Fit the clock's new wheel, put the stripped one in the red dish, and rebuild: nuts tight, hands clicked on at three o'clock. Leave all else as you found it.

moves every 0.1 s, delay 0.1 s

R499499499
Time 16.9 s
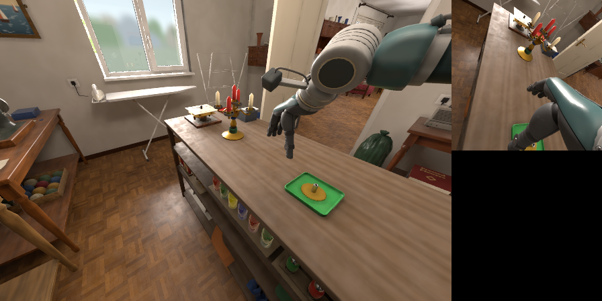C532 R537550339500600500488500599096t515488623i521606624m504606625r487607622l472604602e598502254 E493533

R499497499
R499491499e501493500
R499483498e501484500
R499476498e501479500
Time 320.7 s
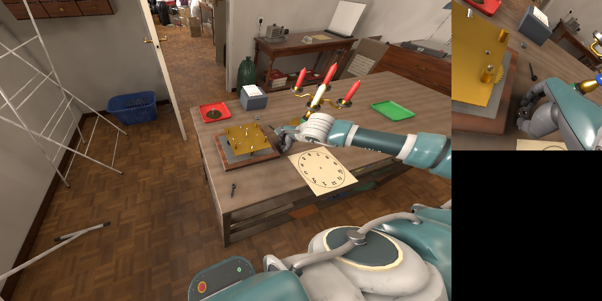C550 R563622357500600500500500600019t515528624i524562625m506562625r490540563l479539557e616548273 E480550

R499491499t500509498i499496499m500494498r500500497l500500498
R499490499i499495499l501501498
R500486499r500501497l501501498
R500483499t501510498l500501498
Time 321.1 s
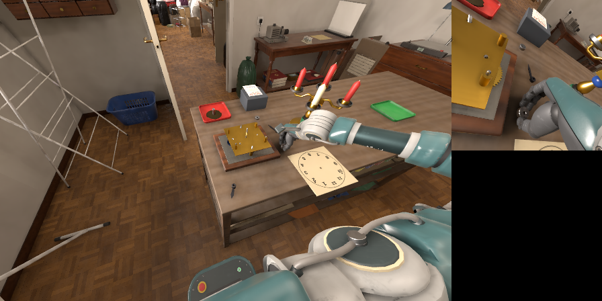C550 R563619357500600500500500600018t515528624i524561625m507562625r490540560l479540554e617547272 E480550

R499488498r500501498l500500498
R499495498m499494498l500501498
Rr499501499
Rt501511497r499501499l500501499
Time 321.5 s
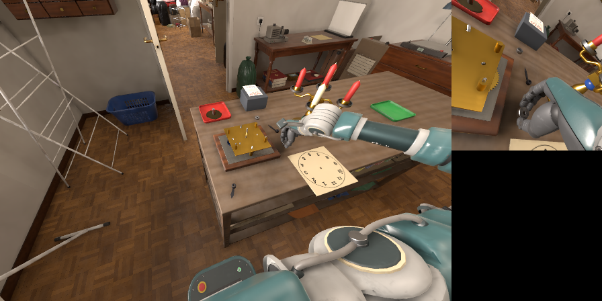C550 R563614357500600500500500600018t515528625i524561625m506562626r490541557l479541552e617546271 E480550

hold
Rr500501499
Rm500493497
hold
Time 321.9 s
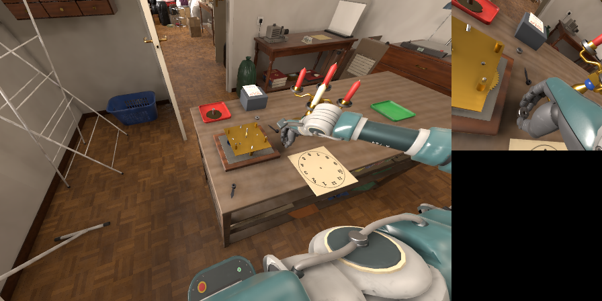C550 R563614357500600500500500600018t515529624i524561625m506562626r490542556l478542551e617546271 E480550

Rt501511497i499495498
hold
Rt500512497
hold
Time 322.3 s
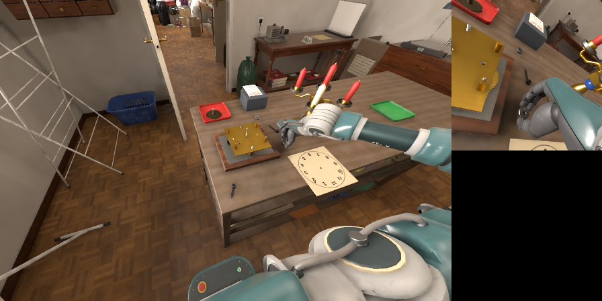C550 R563614357500600500500500600018t515528624i523561625m506561625r490543556l478542551e617546271 E480550

R495492497501497500500
R488479494501491500500
R481467492500486500500
R477461492500484500500
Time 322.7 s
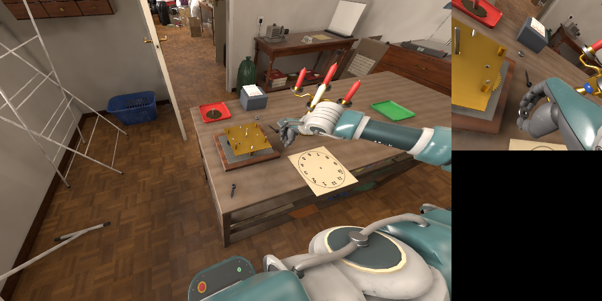C550 R561610356500600500494500600018t515528624i523561625m506561625r490543556l478542551e617545270 E480550

R472465490500483500500
R467473488500482500500
R462484487500482500500
R457493485500482500500
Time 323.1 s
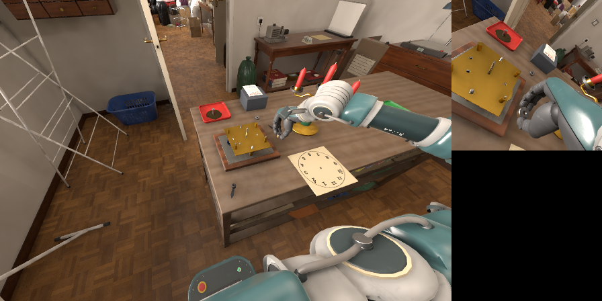C550 R547596351500600500467500594018t515528624i523561625m506561625r490543556l478542551e616547273 E480550

R455498484500482500500
R454499484500482500500
R463505488500486500500
R479514493500491500500
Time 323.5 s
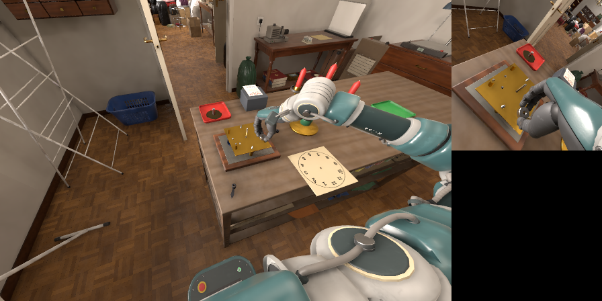C550 R531595346500600500446500584018t515528624i523561625m506561625r490543556l478542551e613555281 E480550

R493516496500496500500
hold
hold
hold
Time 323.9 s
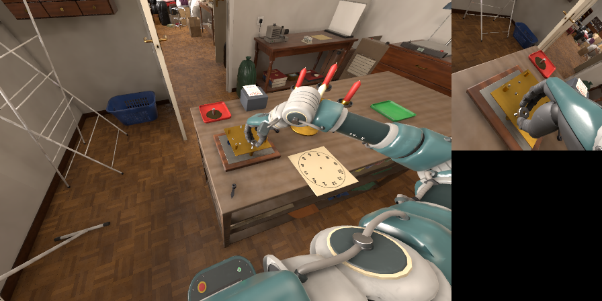C550 R526600344500600500439500579018t515528624i523561625m506561625r490543556l478542551e612558284 E480550

hold
R498502500
R498504500
R497506499
R498505499
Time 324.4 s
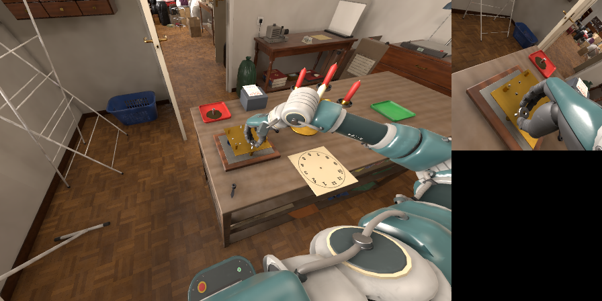C550 R525601345500600500439500579018t515528624i523561625m506561625r490543556l478542551e612559284 E480550

R498503499
hold
R499501499
R499502499
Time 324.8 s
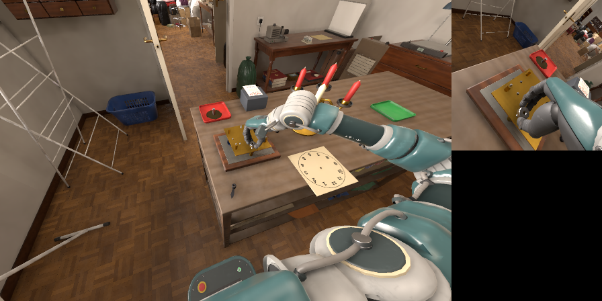C550 R525602345500600500439500579018t515528624i523561625m506561625r490543556l478542551e611559284 E480550

R499503498
R499505498i500496499m500493497
R500506498
R500507499
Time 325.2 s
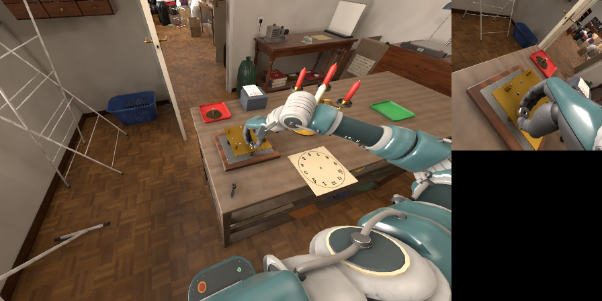C550 R525603345500600501439499579017t514529624i524560625m506561625r490543556l478542551e611560284 E480550

R500506498500500500500
hold
hold
hold
